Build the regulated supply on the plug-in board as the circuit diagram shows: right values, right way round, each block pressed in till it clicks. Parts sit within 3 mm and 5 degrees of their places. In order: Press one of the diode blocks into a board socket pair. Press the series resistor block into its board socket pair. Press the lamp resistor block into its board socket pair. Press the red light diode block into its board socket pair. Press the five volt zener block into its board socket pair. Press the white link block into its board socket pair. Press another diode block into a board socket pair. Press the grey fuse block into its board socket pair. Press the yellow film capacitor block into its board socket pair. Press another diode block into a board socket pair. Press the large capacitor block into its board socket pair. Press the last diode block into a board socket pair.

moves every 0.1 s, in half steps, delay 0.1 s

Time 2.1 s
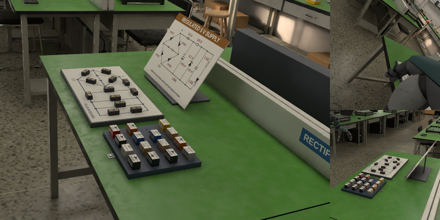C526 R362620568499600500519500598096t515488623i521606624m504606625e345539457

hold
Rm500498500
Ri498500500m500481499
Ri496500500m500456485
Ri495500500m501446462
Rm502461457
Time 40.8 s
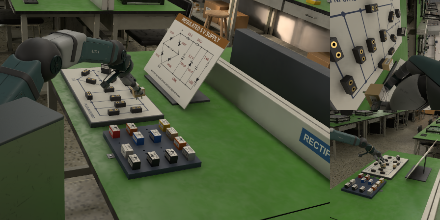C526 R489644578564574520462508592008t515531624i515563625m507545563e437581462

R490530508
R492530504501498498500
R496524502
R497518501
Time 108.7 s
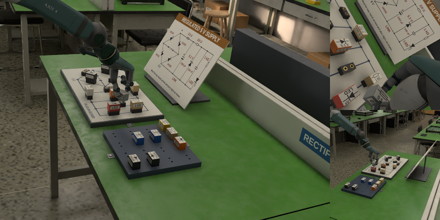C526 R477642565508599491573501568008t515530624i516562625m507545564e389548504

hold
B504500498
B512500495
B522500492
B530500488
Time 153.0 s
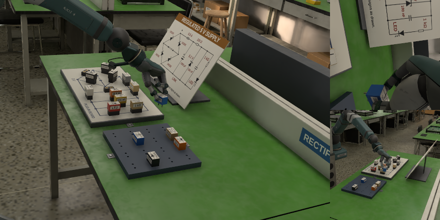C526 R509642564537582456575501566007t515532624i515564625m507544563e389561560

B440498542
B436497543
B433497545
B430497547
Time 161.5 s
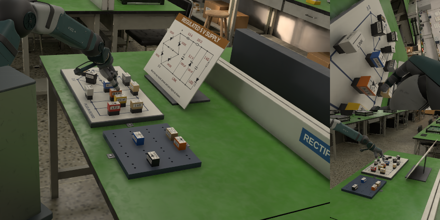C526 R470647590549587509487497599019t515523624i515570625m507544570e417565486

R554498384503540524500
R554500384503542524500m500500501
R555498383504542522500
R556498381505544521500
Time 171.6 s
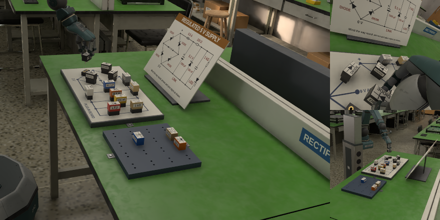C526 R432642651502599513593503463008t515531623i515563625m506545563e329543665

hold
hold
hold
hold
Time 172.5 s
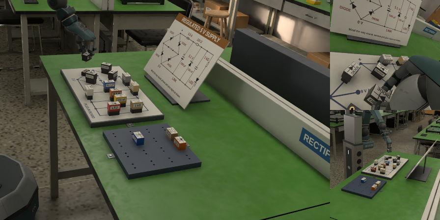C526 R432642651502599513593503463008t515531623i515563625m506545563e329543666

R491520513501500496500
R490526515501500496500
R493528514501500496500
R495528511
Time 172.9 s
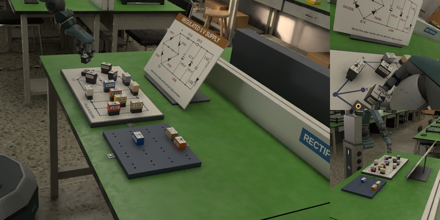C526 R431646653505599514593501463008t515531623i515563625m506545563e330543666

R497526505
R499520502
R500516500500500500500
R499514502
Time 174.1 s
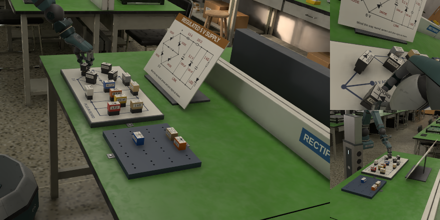C526 R430654655506599514593500463008t515531624i515563625m506545563e334544666

R497536505i510454470
R493542503t507545473
R495542504
R496536502
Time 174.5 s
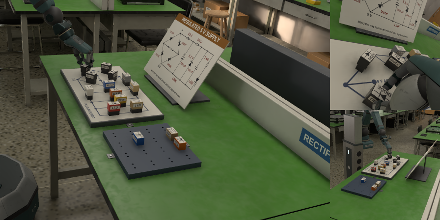C526 R430656655508599514593498464007t515533623i515565625m506545563e336545666

R502520501
R503504499
R504502498
hold
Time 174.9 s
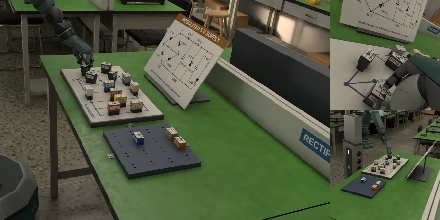C526 R430656655507599514593499464006t515535622i515566625m506545563e335545666

R503504499
hold
Rt504534483i507461481
R506504499t501512496i502485496
R509502497t500499500i500501500
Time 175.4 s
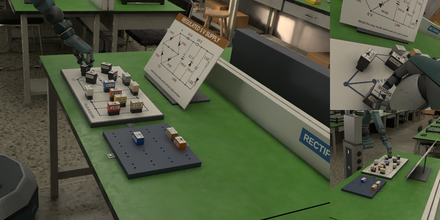C526 R430656655506599514593499464007t515533623i516565625m506545563e335545666

R507488497t500498499i500504500
R504472498i500505500
R501458498i500503500
R496450499t500492500i500506500m500499502
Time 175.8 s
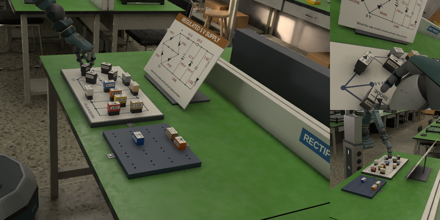C526 R431652655506599514593500464014t515529623i516569625m506545563e334544666

R472434503500502500500t500482502i500513501m500499506
R442416507m500498507
R413410511t500490501m500499507
R400418512m500500505
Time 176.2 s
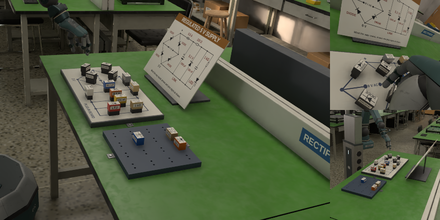C526 R422637656506599514593499463034t515513624i515581626m506543569e321540668

R416446511i500501500
R441474509t500499500m500501502
R472494503
hold
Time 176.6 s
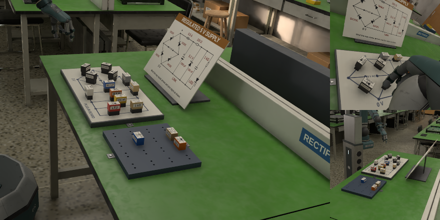C526 R407627658507599514593499463037t515511624i515582626m506543574e298538672

hold
hold
hold
hold
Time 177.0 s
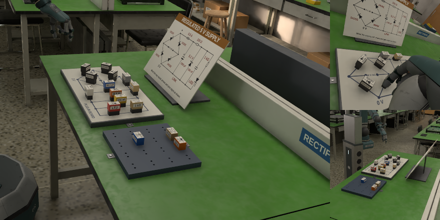C526 R406627658506599514593500463038t515511624i515582626m506544574e297538673

hold
hold
hold
hold
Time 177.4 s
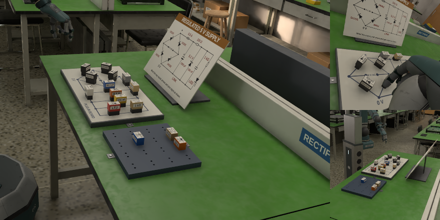C526 R406627658506599514593500463038t515511624i515582626m506544574e297538673

hold
hold
hold
hold
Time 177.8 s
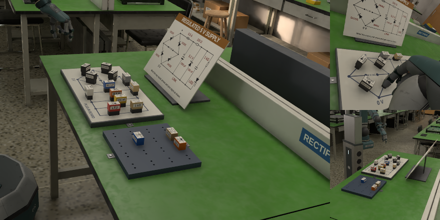C526 R406627658506599514593500463038t515511624i515582626m506544574e297538673

done
